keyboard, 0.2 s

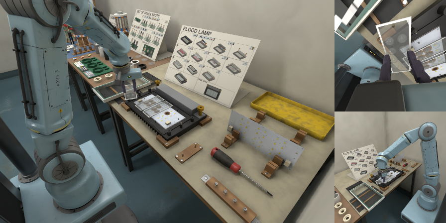R -194 408 694, 0 100 1, 97 0 24, 35. Base. Camera 499, -2 61 79, 100 3 0

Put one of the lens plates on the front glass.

> a40 f2 w30 q8 x34
